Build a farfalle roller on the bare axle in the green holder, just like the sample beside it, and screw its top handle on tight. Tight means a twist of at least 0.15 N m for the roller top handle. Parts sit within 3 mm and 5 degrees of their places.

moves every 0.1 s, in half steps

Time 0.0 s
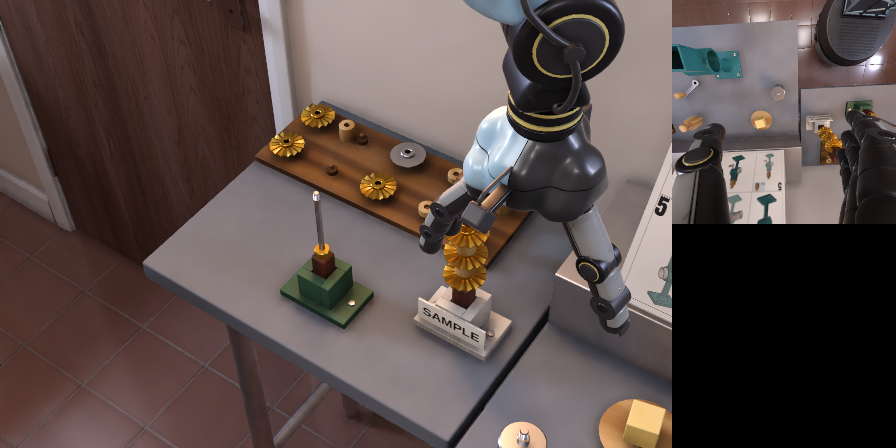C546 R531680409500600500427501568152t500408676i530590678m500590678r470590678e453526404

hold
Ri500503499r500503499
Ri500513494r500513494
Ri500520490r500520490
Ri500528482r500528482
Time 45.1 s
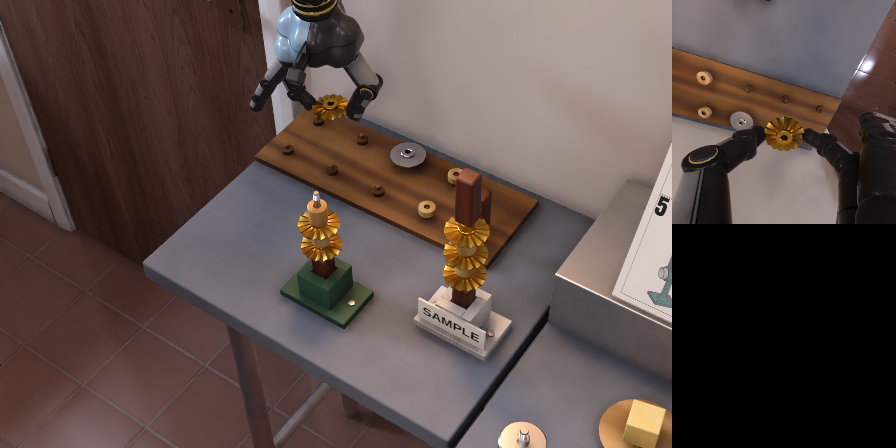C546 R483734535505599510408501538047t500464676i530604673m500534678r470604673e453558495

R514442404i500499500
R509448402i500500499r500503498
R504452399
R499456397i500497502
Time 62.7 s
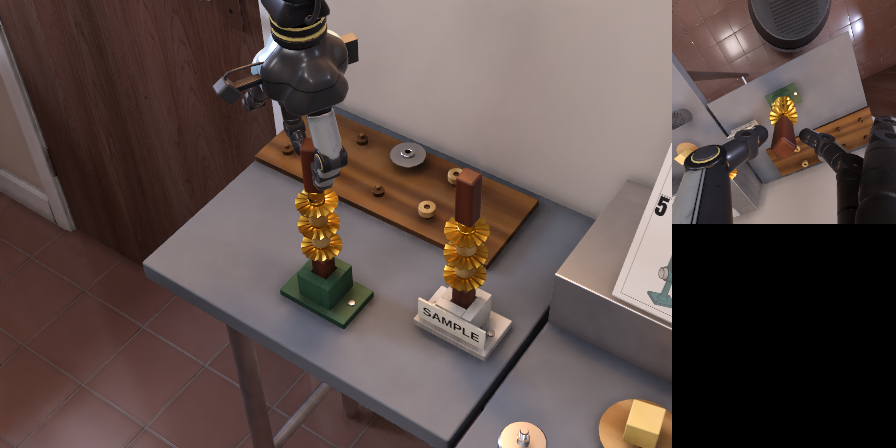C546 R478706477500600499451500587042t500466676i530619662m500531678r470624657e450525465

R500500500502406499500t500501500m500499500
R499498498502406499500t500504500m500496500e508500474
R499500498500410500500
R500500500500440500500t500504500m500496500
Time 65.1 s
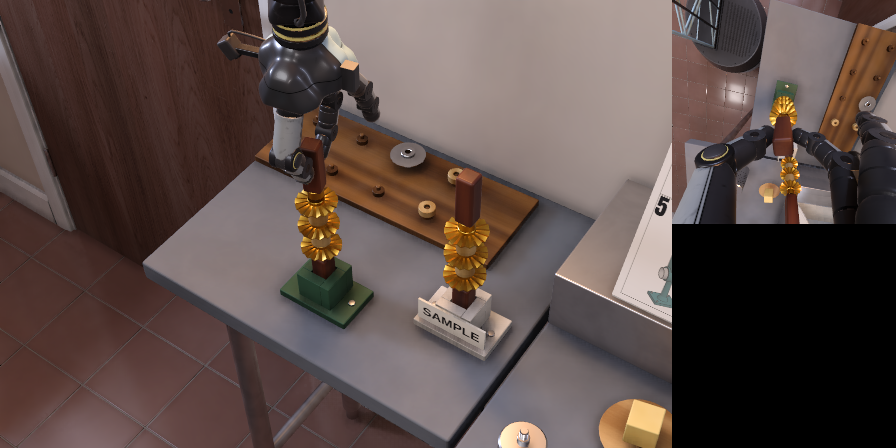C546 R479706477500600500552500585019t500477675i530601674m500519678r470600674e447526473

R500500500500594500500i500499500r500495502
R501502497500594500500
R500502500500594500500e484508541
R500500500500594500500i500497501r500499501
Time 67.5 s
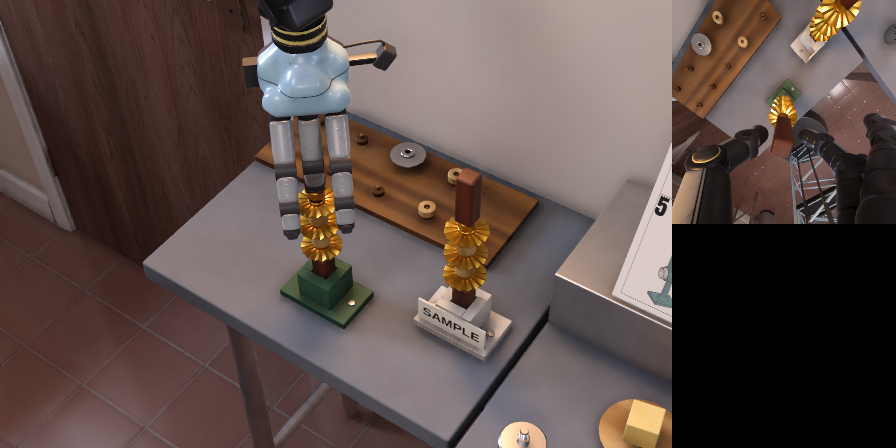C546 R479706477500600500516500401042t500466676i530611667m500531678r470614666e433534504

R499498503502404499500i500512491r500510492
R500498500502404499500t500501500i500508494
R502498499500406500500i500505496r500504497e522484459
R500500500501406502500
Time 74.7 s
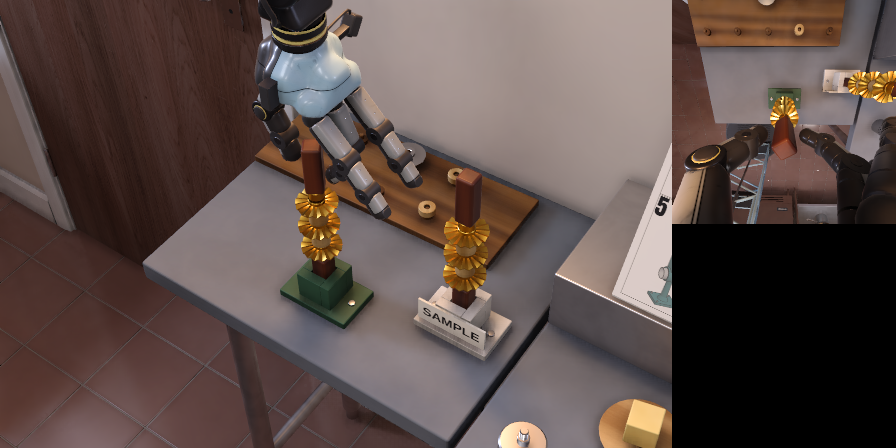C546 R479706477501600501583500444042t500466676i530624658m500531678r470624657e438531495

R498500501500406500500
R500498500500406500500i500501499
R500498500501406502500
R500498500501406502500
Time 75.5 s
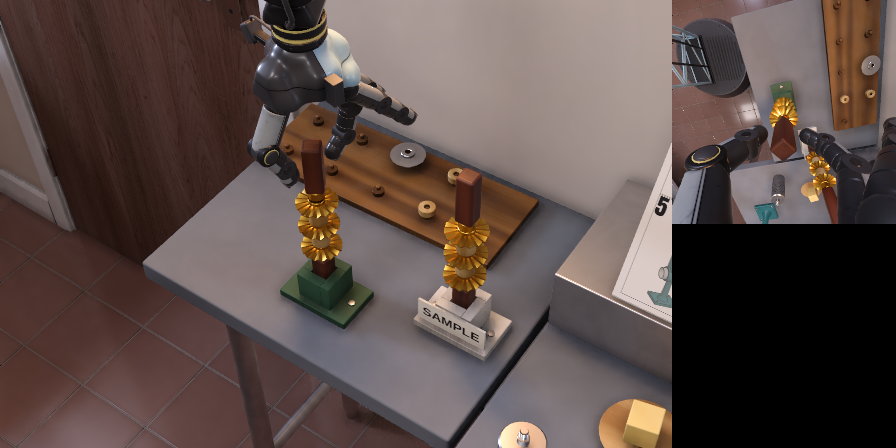C546 R479706477500600500573500568042t500466676i530624657m500531678r470624657e446526478

R500500500500406500500
R500498500500406500500
R500498500500406500500e507498478
R499500498500406500500
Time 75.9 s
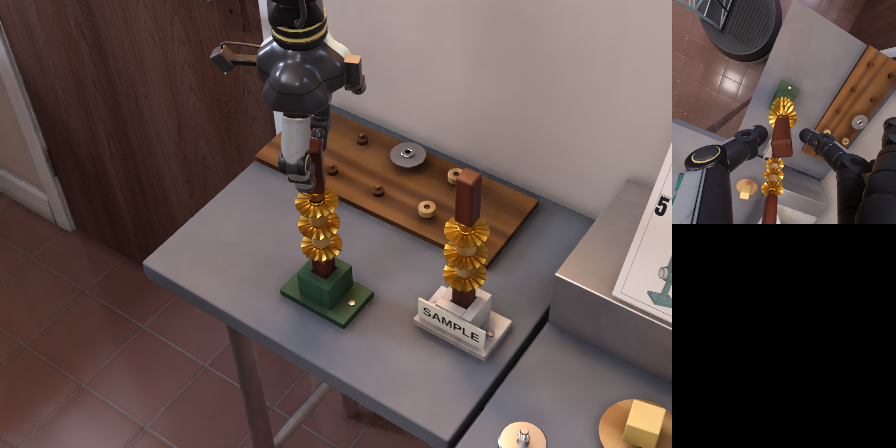C546 R479706477500600500515500599042t500466676i530624657m500531678r470624657e448526472

R499500498500406500500
R500500500502406499500
R499500498502406499500
R499500498500406500500
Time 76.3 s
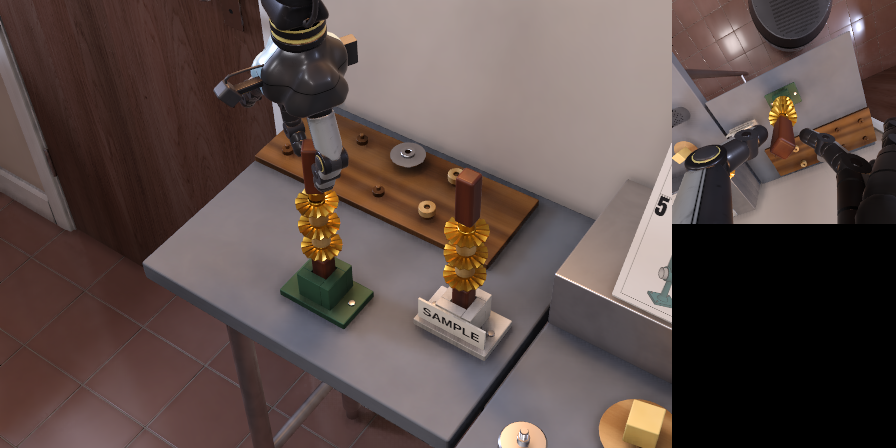C546 R478706477500600500450500586042t500466676i530624657m500531678r470624657e450526466

R500500500500406500500
R500500500500406500500t500504500m500497500e507500478
R499500498500406500500t500506500m500496500
R499498498500426500500m500496500
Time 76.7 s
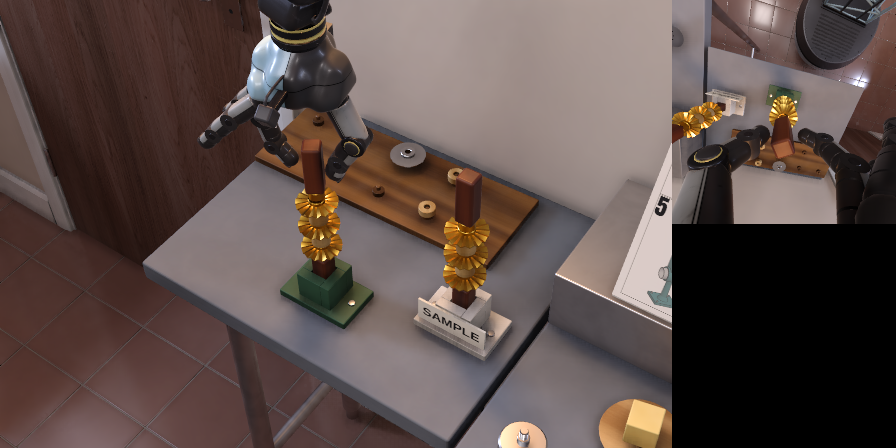C546 R479706477500600499407500537036t500470676i530624657m500529678r470624657e452526462

R500498500500462500500t500506500m500496500
Rt500506500m500496500
Rt500506500m500496500
Rt500505500m500496500
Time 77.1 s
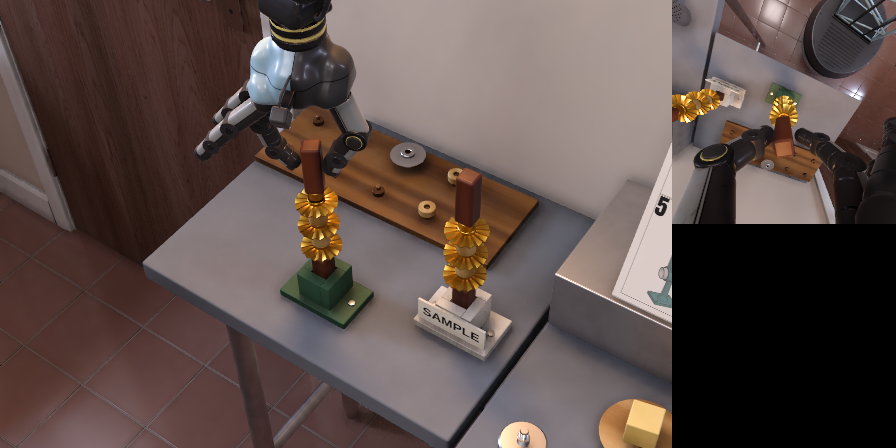C546 R479706477500600499404500528026t500476676i530624657m500524678r470624657e452526460

Rt500502500m500496500
Rt500500499m500496500
R498500501500506500500t500502499m500499500
R498502501500538500500t500506498i500498502m500494498r500498502
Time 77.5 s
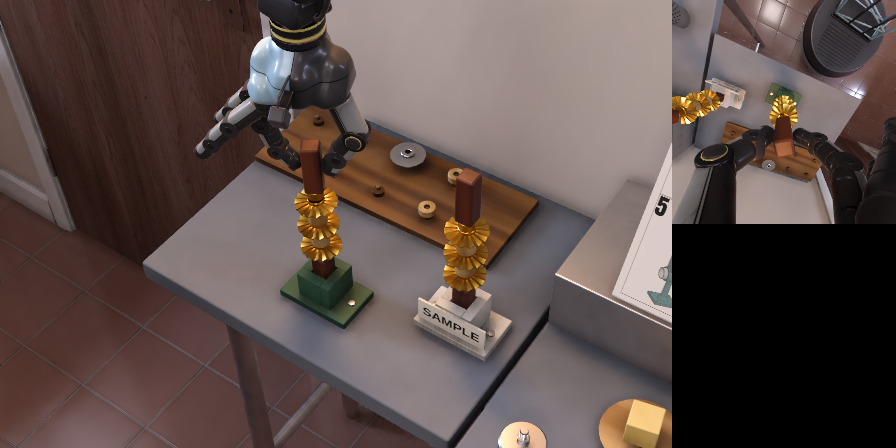C546 R478706477500600499405500531023t500476676i530624657m500522678r470624657e452526460

R500502500500572500500t500511497i500493506m500489496r500493505
R500500500500592500500t500512496m500485494r500493506
R499500503500596500500i500492506r500492506
R498500501500596500500i500492506r500492506
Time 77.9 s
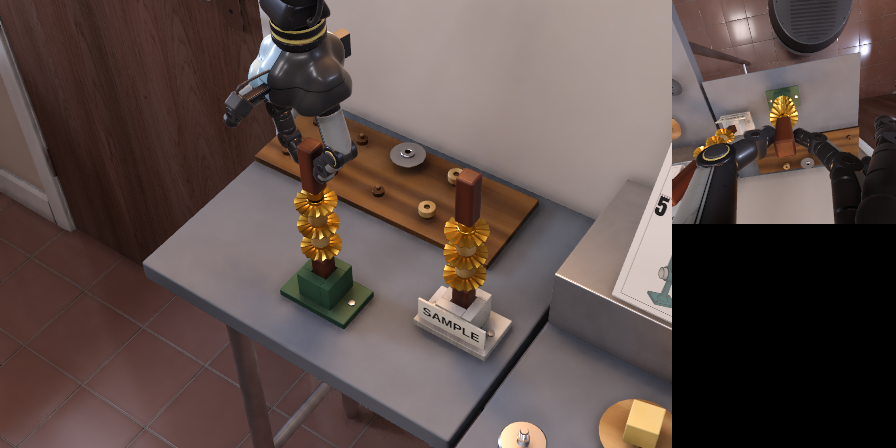C546 R478706477500600500442500582020t500478675i530616664m500521677r470616664e451526464

R498500501500596500500i500492506m500485495r500492506
R500500500500594500500i500492505r500492505
R501500502500594500500i500492505r500492505e488502532
R500500500499594503500i500492505r500492505
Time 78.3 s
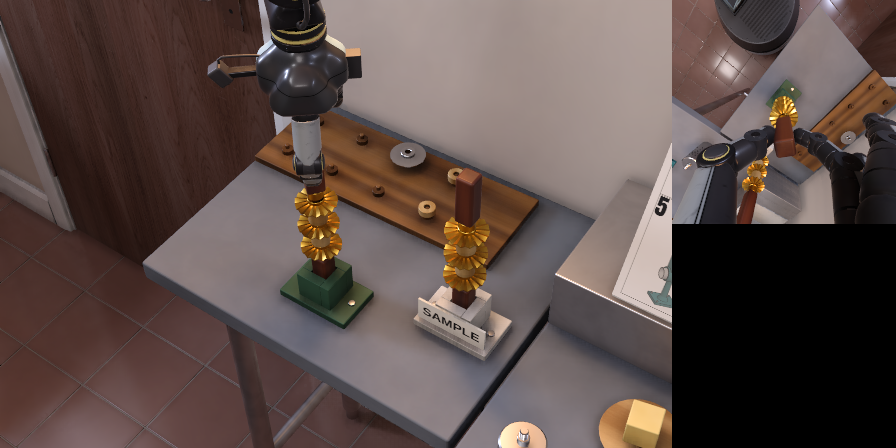C546 R479706477500600500506500600020t500478675i530607670m500521677r470606670e449526469

R499500503499594503500i500492505r500492505
R501500502500594500500i500492504r500493504
R502500499499594498500
R500500500500594500500
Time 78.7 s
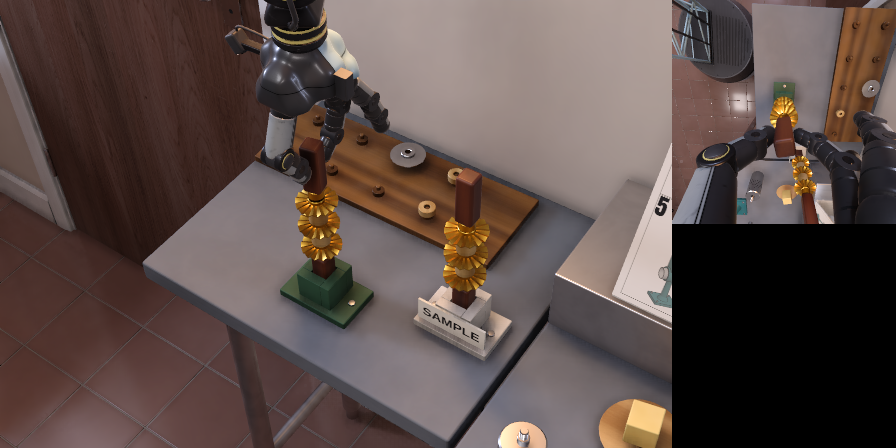C546 R479706477500600500567500574020t500478675i530598675m500521677r470599675e447526475

R500500500500594500500i500496502r500498500
R500500500498594501500e481506544
R500500500498594501500i500497501r500498501
R501500502500594500500r500497501
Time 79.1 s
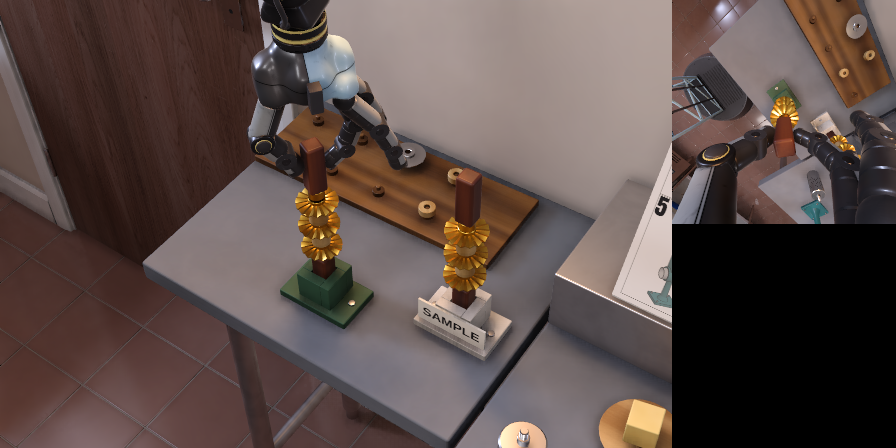C546 R479706477500600500599500517020t500478675i530594676m500521677r470597675e444527483

R500502500500596500500e479512545
R499502498500596500500
R500500500500594500500
R501502502498594501500
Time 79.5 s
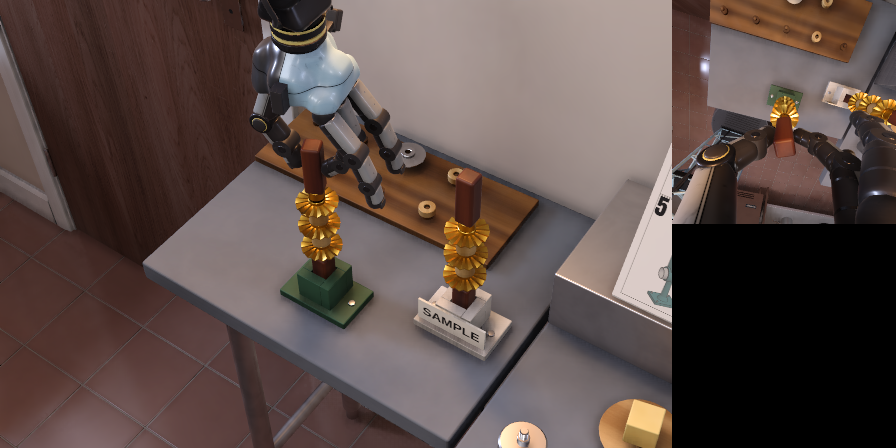C546 R479706477500600501587500451020t500478675i530594676m500521677r470594676e440529491

R502502499498594501500
R500502500500594500500
R499502498500594500500e477520544
R499502498500596500500
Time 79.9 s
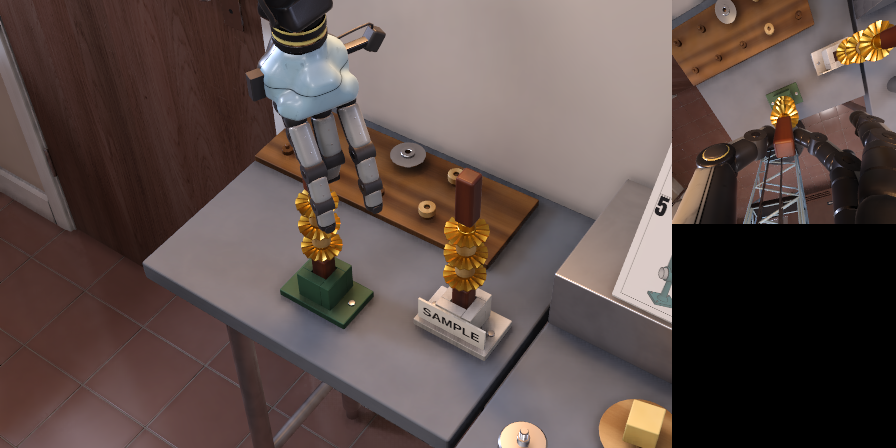C546 R479706477500600501538500408020t500478675i530594676m500521677r470594676e435533501

R500502500500594500500t500508498m500489496
R498502501498592501500t500503499m500496499
R499502496498588501500t500499500m500501500
R499502498500560500500e488516525
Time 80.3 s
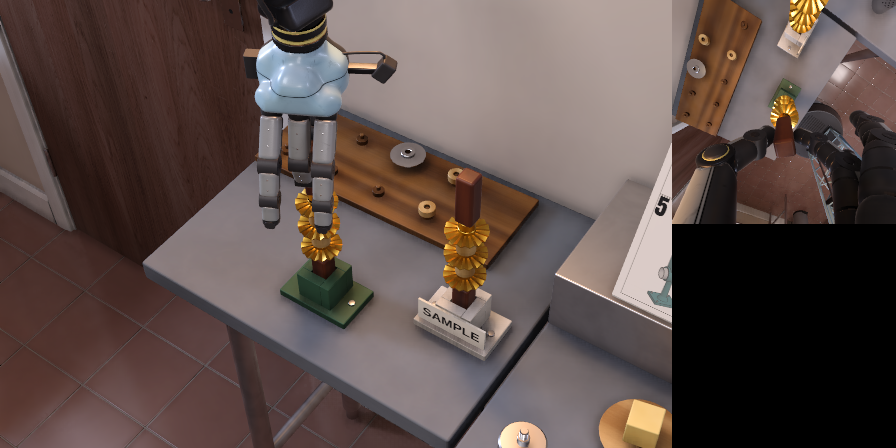C546 R479706477500600500476500403022t500477676i530594676m500523678r470594676e430537509

Rt500499500
Rt500499500m500501500
R499500498500494500500t500497500m500503500
R500500500500468500500t500492500i500510495m500507500r500510495
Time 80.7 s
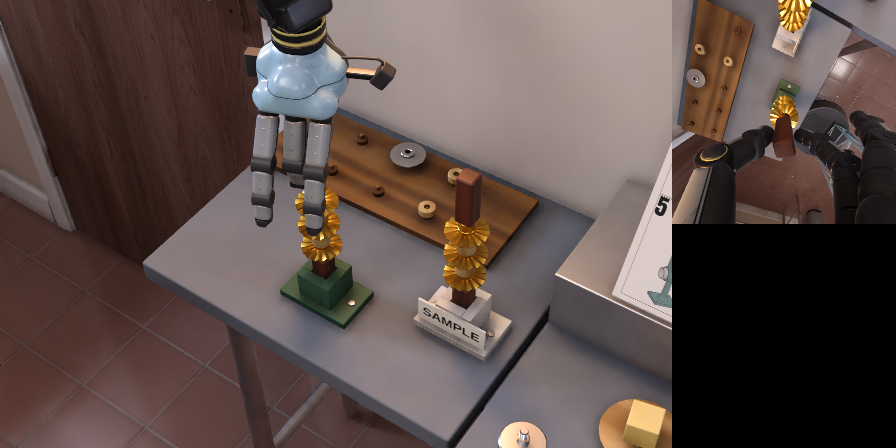C546 R479707477501600500474500403027t500475676i530594676m500525678r470594676e430538510

R500500500500434500500t500488500i500517491m500508500r500520489
R500500500500412500500t500492500i500517491r500518490
R500498500500406500500t500496500i500516490m500503500r500516490
R501498502500404500500i500514490r500512491
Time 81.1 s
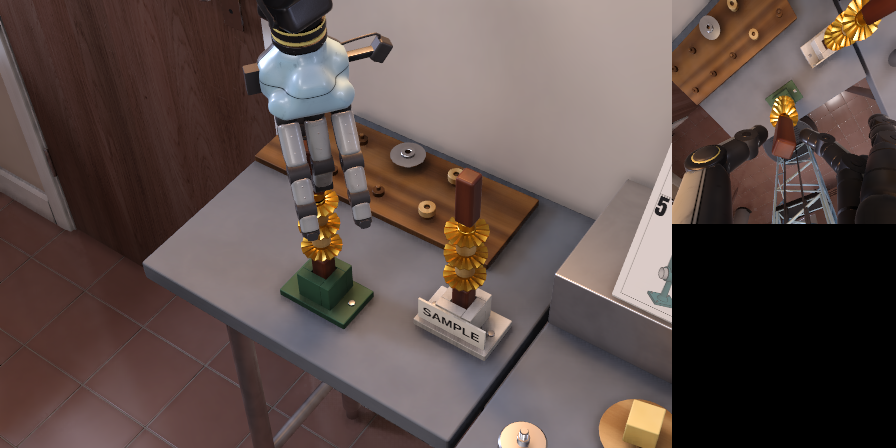C546 R479707477501600500534500406042t500466676i530615665m500532678r470615664e433535504

R501498502500404500500i500511491r500510492e521482461
R498500501500404500500i500507494r500507494
R498500501503404501500
R498500501503406501500i500502498
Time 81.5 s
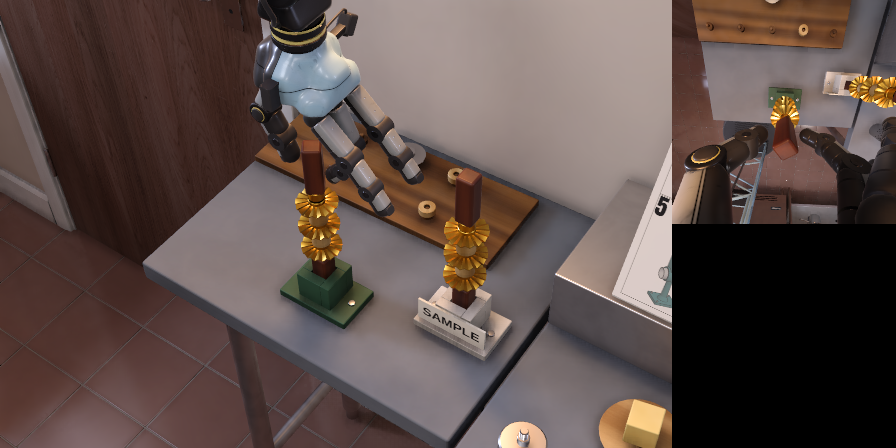C546 R479707477500600500585500448042t500466676i530624658m500532678r470624658e438531495

R500500500500406500500r500501499e522488459
R500500500500406500500
R499498503500404500500
R498498501503406501500
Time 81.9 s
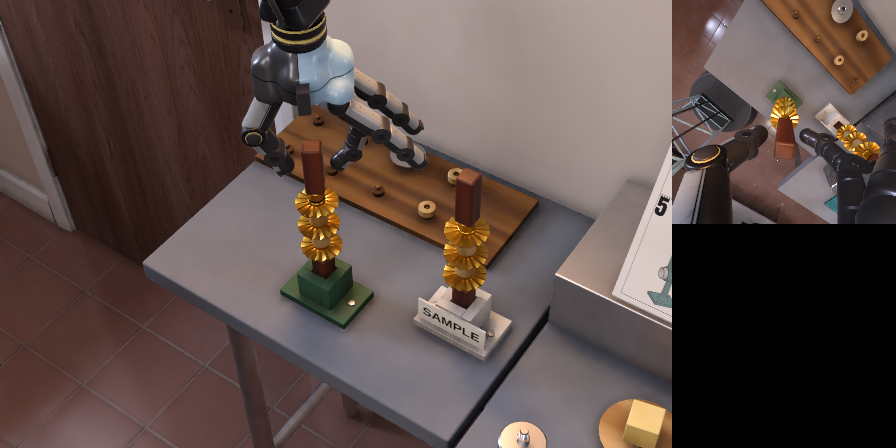C546 R479707478500600500599500513042t500466676i530624657m500532678r470624657e442528486

R499498498503406501500
R499500498500406500500
R498500501500406500500e512496473
R497500503500406500500
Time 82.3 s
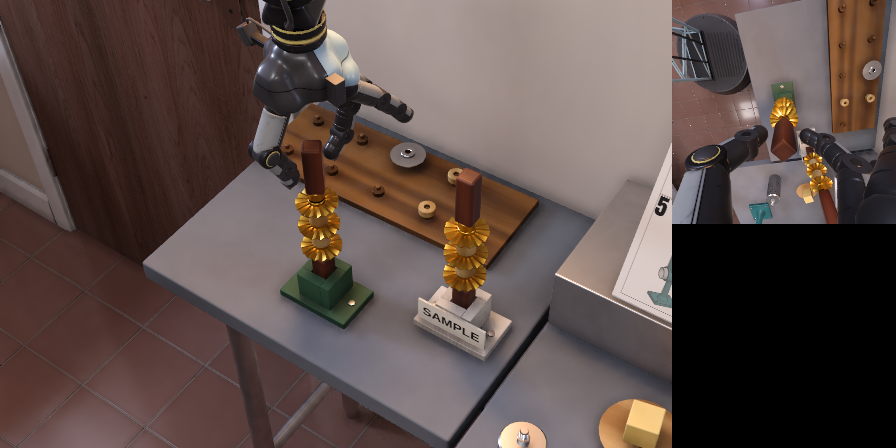C546 R478707477500600500570500572042t500466676i530624657m500532678r470624657e446527478

R500500500500406500500
R499500498502406499500
R499500498502406499500
R499498498500406500500
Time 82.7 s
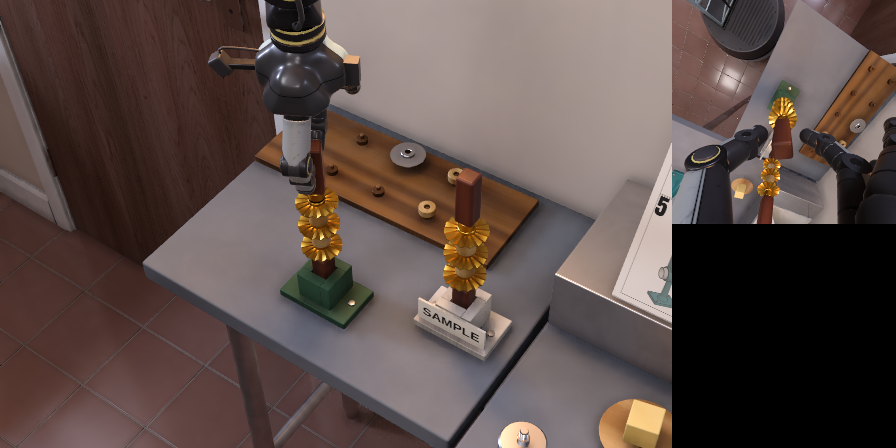C546 R478707477500600500510500600042t500466676i530624657m500532678r470624657e448526472

R500498500500406500500
R499500503500406500500
R499500498500406500500
R499500498500406500500e507500478
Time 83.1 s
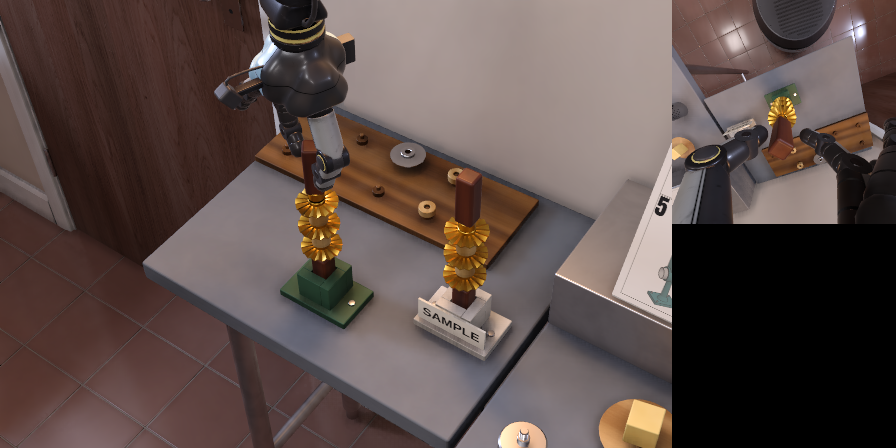C546 R478707477500600499445501584042t500466676i530624657m500532678r470624657e450526467

R501500497500406500500t500501500
R500500500500406500500t500505500m500496500
R500500500502408499500e511500475
R500500500502436499500t500505500m500496500
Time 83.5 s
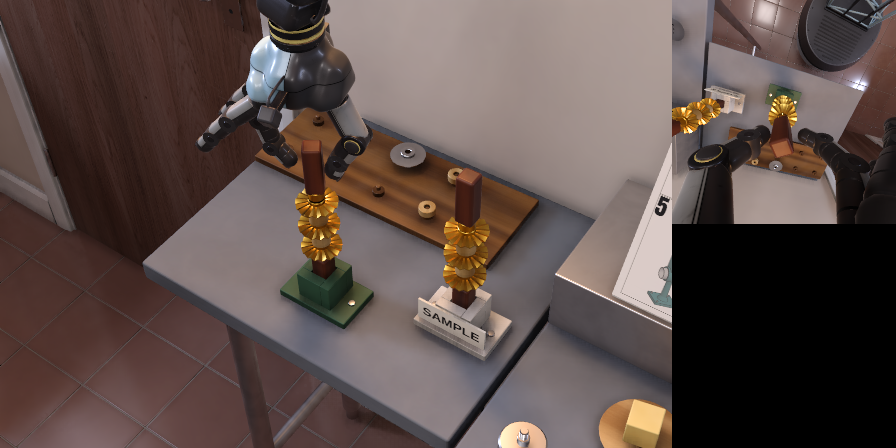C546 R478707477500600500406500533036t500470676i530624657m500529678r470624657e452526462

Rt500505500m500496500
Rt500505500m500496500
Rt500505500m500496500
Rt500502500m500496500
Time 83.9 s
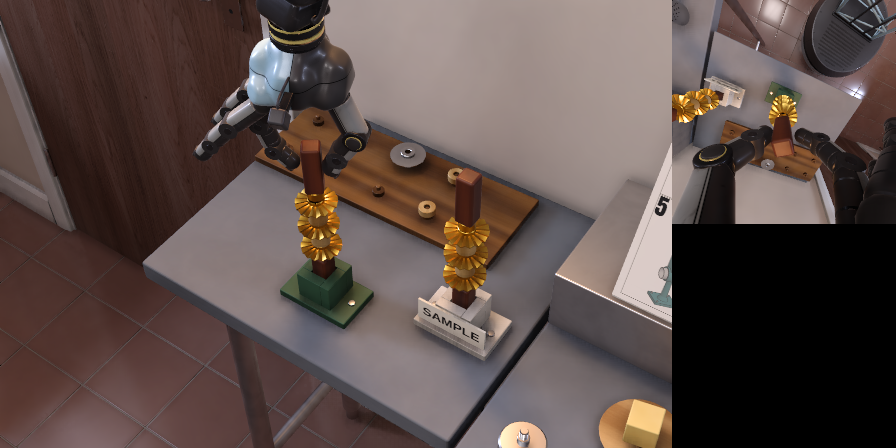C546 R478707477500600500404501528027t500475676i530624657m500524678r470624657e452526461

Rt500499500m500496500
Rm500496500
Rm500496500
Rm500496500
Rm500495500
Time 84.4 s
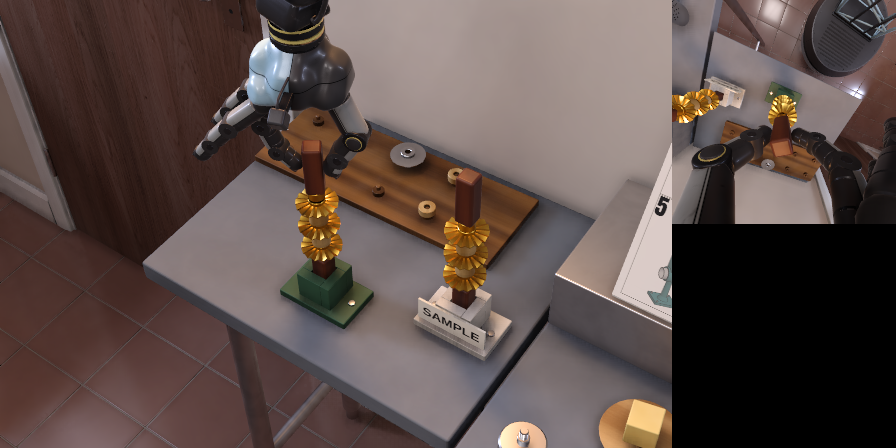C546 R478707477500600500404501529024t500473676i530624657m500520678r470624657e452526461

R500500500500510500500t500504499i500499501m500496499r500499501
R500500500498544501500t500509497i500495504m500491496r500496504
R501500502498576501500t500513496i500493506m500486494r500493506
R501500502500594500500i500492506r500492506
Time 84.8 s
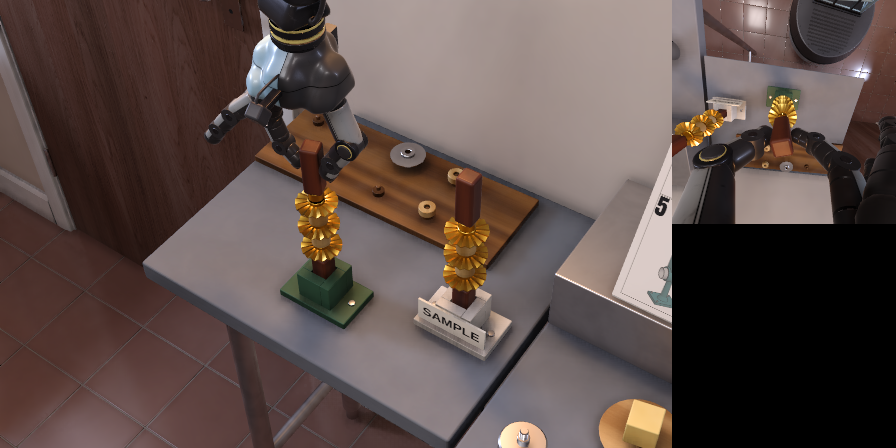C546 R478707477500600499420501560021t500475676i530619661m500518678r470620661e451526464

R501500502500596500500i500492506m500485494r500492506
R502500499500596500500i500492506r500492506
R503500501500594500500i500492505r500492505
R501500502500594500500i500492505r500492505
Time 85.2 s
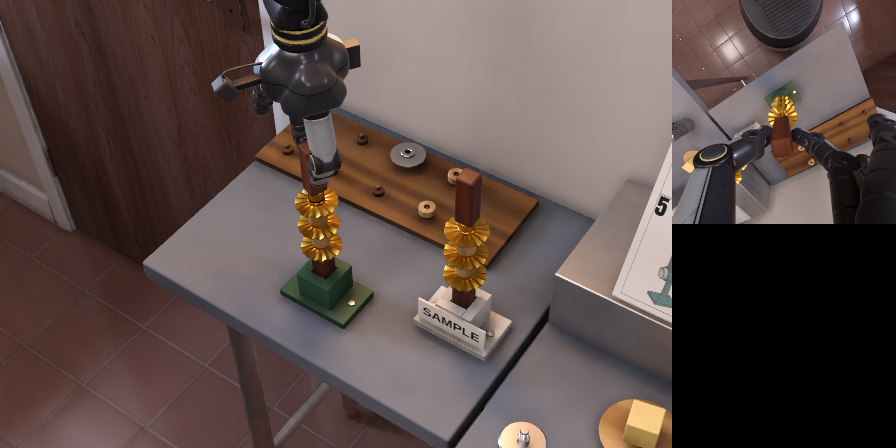C546 R479707478500600500476500597020t500475676i530610668m500518678r470610668e450526468

R500500500500594500500i500492505r500492505
R500500500501594502500i500492505r500492505e488502532
R502500499499594503500i500492504r500492505
R501500502498594501500i500491504r500491504
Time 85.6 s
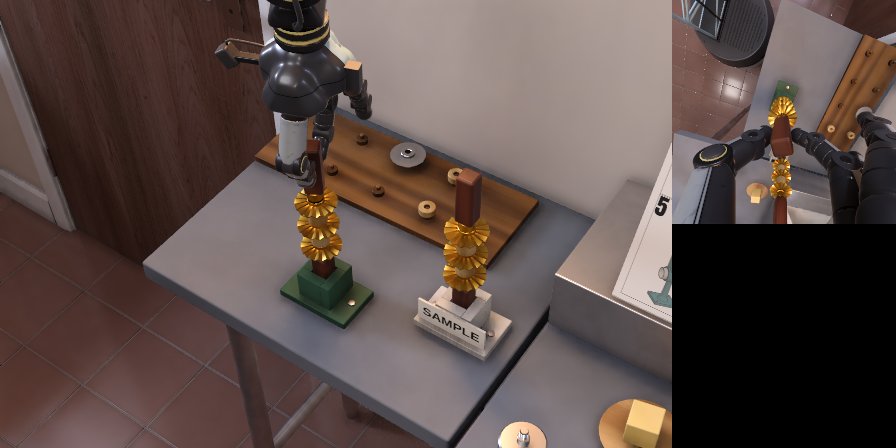C546 R479707478499600500541500591020t500475676i530600673m500518678r470601674e448527474

R500500500498594501500
R499500498500594500500
R501500497500594500500
R501500497500596500500
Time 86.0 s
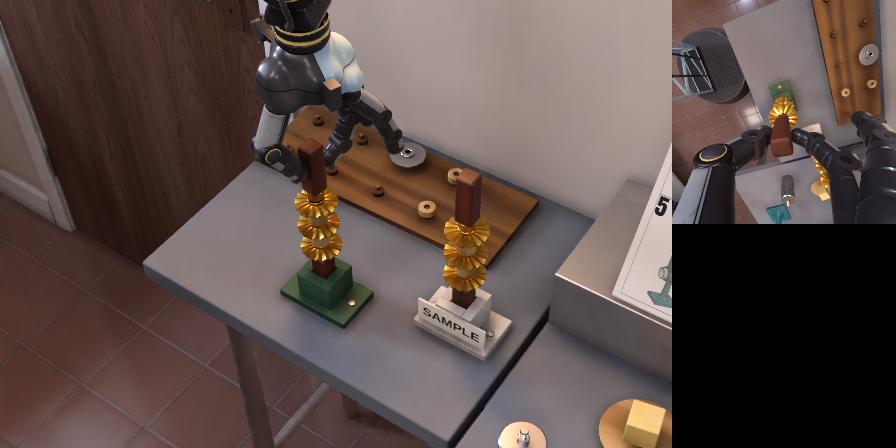C546 R479707477500600501589500545020t500475676i530596675m500518677r470595676e445527480

R500500500498596501500
R499500498498594501500
R499500498498594501500
R499500498500594500500
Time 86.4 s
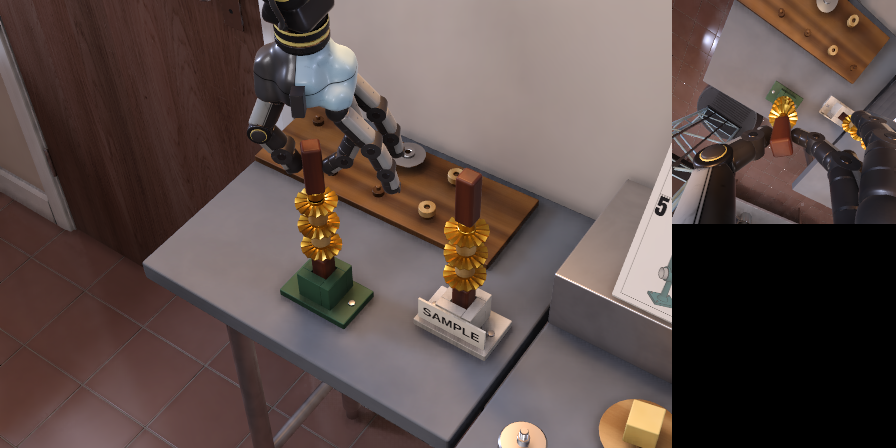C546 R479707477500600500598501480020t500475676i530596675m500518677r470595676e441529488

R499500498500594500500
R499500498500594500500e474518549
R499500498498596501500
R498500501498596501500
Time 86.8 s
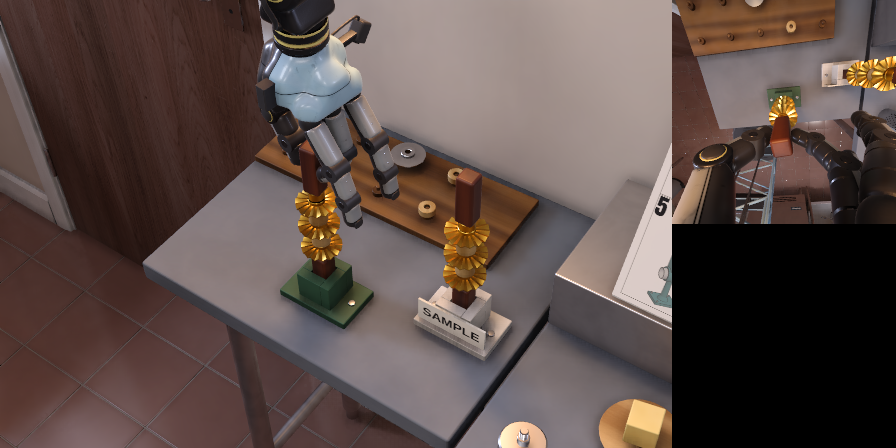C546 R479707477500600501564501423020t500475676i530596675m500518677r470595676e437533498

R498502501497594499500
R499502498500594500500
R499502496500594500500t500507498i500499501m500490497
R497502499500592500500t500502499i500500501m500498499
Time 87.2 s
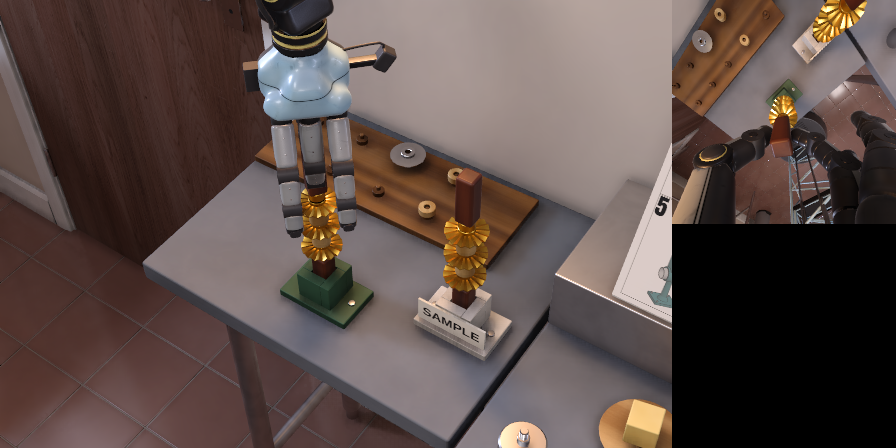C546 R479707476500600501503501400020t500475676i530595676m500518678r470595676e433536505

R498500501498584501500t500499500i500500499m500501500e479520537
R498502501498552501500i500500499
Rt500499500m500501500
Rt500499500i500501500
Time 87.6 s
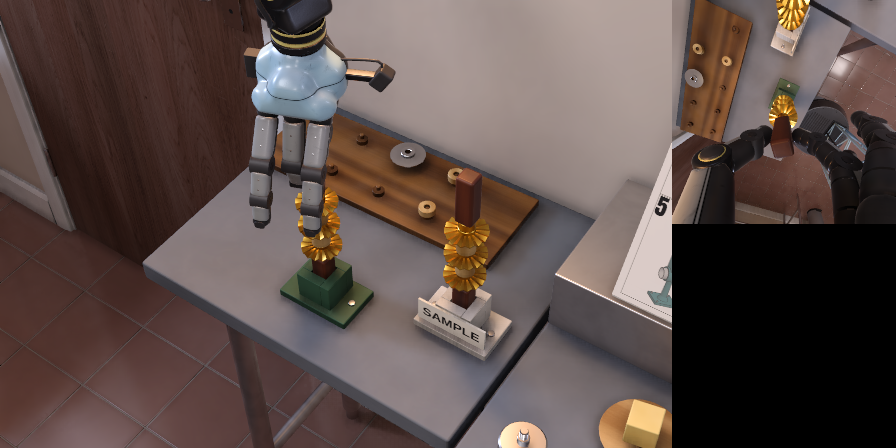C546 R479707477500600500472500404024t500474676i530595675m500521678r470595676e430539511

R501500497500492500500t500496500i500502499m500503500r500502499
R502498499500462500500t500491500i500511495m500510500r500513494
R503498501502430499500t500490500i500515492m500510500r500517491
R502498499502412499500t500494500i500521488r500520488e517482469
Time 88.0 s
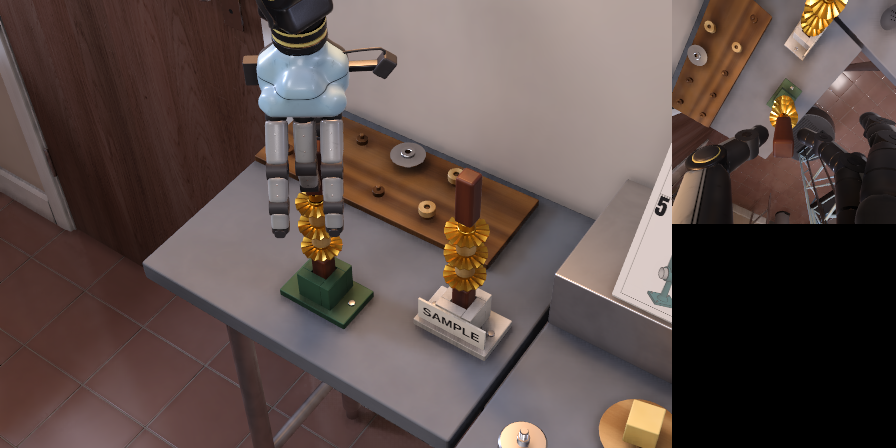C546 R479707477501600500504500400041t500466676i530607669m500529678r470608669e432537508

R501500497500410500500t500499500i500514491r500516489
R499500503500410500500i500512491r500512491
R501500504500412500500i500508494r500507494
R502500499502412499500i500506495
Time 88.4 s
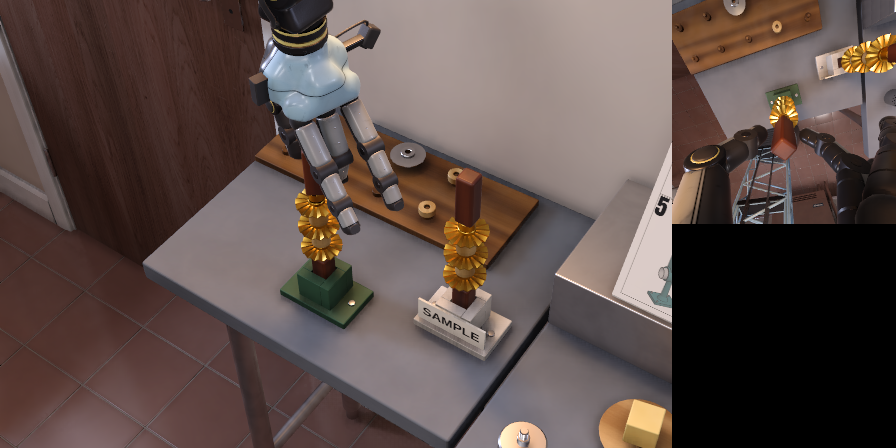C546 R479707477500600500562500422043t500465676i530623659m500531678r470622659e435534501

R501500497502412499500t500502500m500498500r500502498
R501498502500412500500t500505500m500495500
R501498502500420500500i500501499e516490471
R499500503501450502500t500505500m500496500
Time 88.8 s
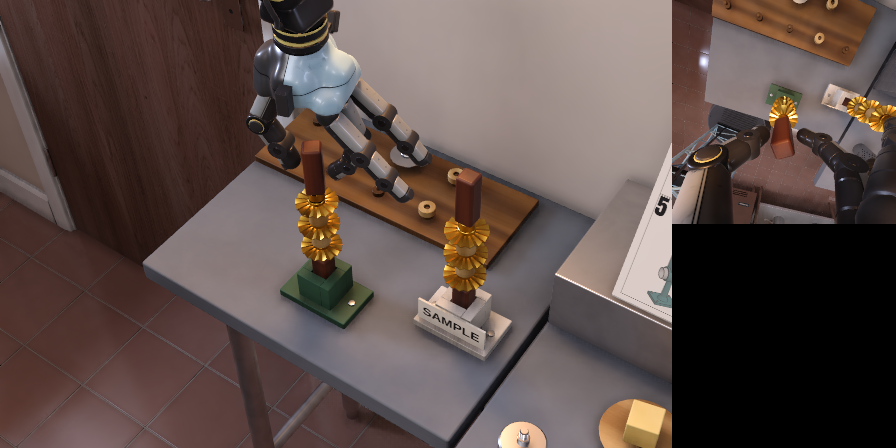C546 R479707477500600500595500469035t500469676i530624657m500527678r470622660e439530493

Rt500505500m500496500
R500500500500498500500t500505500m500496500
Rt500505500m500496500
Rt500505500m500496500
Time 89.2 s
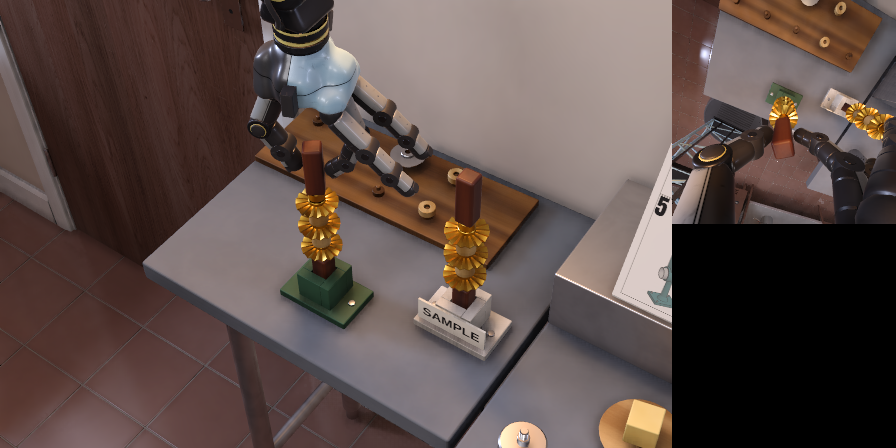C546 R479707477500600500596500472025t500474676i530625657m500523678r470622660e440530492

Rt500505500m500496500
Rt500499500m500495500
R501500497500522500500t500503499i500499501m500495499r500502498
R501500497500554500500t500508497i500494506m500488495r500499501
R499502498500578500500t500515495i500493506m500481492r500495504
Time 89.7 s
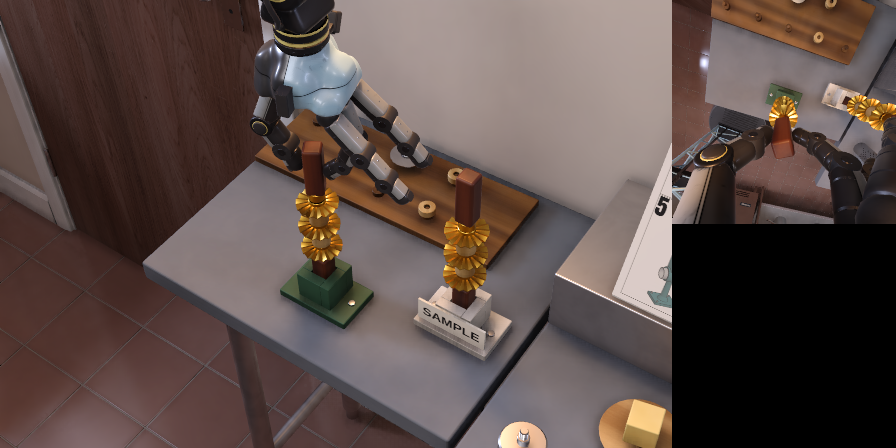C546 R479707477500600500590500457022t500475676i530623658m500520678r470621660e439531494

R500502500500586500500t500516494i500493506m500481491r500492506
R499500498500588500500i500492506m500480492r500491506
R501500497500588500500i500492506r500492506e475520544
R499500498498588501500i500492506r500492505
